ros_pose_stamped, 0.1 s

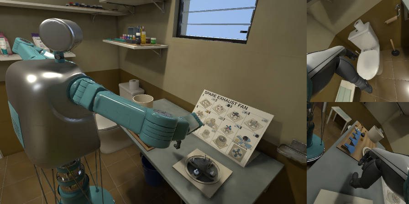R 385 -426 73, 0 -1 -100, 40 92 -1, 16, tips 17 25 106, 17 69 108, 6 43 74. L 365 446 157, 0 0 -100, -91 -42 0, 96, tips 15 12 123, 21 -106 124, 4 -106 125. Base. Camera -194 -767 627, 69 59 -42, 66 -75 4
right_pose: {position: {x: 0.3846, y: -0.4255, z: 0.0729}, orientation: {x: 0.203, y: 0.979, z: -0.007, w: 0.000}}
right_gripper: {position: 0.0165}
right_thumb: {thumb_x: 0.0171, thumb_y: 0.0247, thumb_z: 0.1064}
right_index: {index_x: 0.0172, index_y: 0.0690, index_z: 0.1079}
right_middle: {middle_x: 0.0063, middle_y: 0.0434, middle_z: 0.0739}
left_pose: {position: {x: 0.3653, y: 0.4463, z: 0.1568}, orientation: {x: 0.844, y: -0.536, z: 0.001, w: 0.000}}
left_gripper: {position: 0.0960}
left_thumb: {thumb_x: 0.0152, thumb_y: 0.0119, thumb_z: 0.1231}
left_index: {index_x: 0.0212, index_y: -0.1056, index_z: 0.1243}
left_middle: {middle_x: 0.0041, middle_y: -0.1062, middle_z: 0.1253}
base: {forward: 0.0000, left: 0.0000, turn_left: 0.000}

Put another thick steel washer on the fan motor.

right_pose: {position: {x: 0.3979, y: -0.3598, z: 0.0738}, orientation: {x: 0.253, y: 0.967, z: -0.002, w: -0.001}}
right_gripper: {position: 0.0166}
right_thumb: {thumb_x: 0.0169, thumb_y: 0.0245, thumb_z: 0.1061}
right_index: {index_x: 0.0166, index_y: 0.0696, index_z: 0.1077}
right_middle: {middle_x: 0.0063, middle_y: 0.0436, middle_z: 0.0733}
left_pose: {position: {x: 0.3655, y: 0.4462, z: 0.1567}, orientation: {x: 0.844, y: -0.537, z: 0.001, w: 0.001}}
